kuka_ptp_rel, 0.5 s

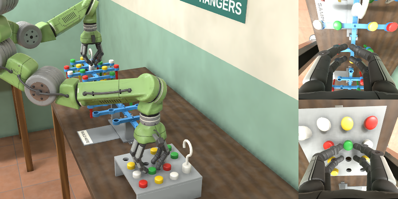R joints 30 -8 55 51 138 121 -72, 452 -414 912, 0 0 -100, -100 -1 0, 24, tips 18 -20 147, 18 20 146, -18 21 146, -18 -20 146. L joints 19 -16 72 54 123 143 -74, 471 328 1010, -1 0 -100, 100 1 -1, 3, tips 18 9 147, 18 -9 147, -18 -10 147, -18 10 147. Torso joints 829. Base. Camera 76 -1335 1584, 34 84 -41, 93 -38 0

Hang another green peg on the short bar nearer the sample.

R: PTP_REL {A1 0.13, A2 -0.80, A3 1.76, A4 -1.96, A5 1.23, A6 -1.87, A7 0.49}
R: GRIP(6.7)
R: SET_thumb({thumb_x 0.0, thumb_y 5.6, thumb_z -1.6})
R: SET_index({index_x 0.0, index_y -4.7, index_z -2.1})
R: SET_middle({middle_x 0.0, middle_y -7.3, middle_z -2.5})
R: SET_ring({ring_x 0.0, ring_y 5.2, ring_z -2.4})
L: PTP_REL {A1 -0.05, A2 0.08, A3 -0.03, A4 -0.06, A5 -0.03, A6 0.01, A7 0.03}
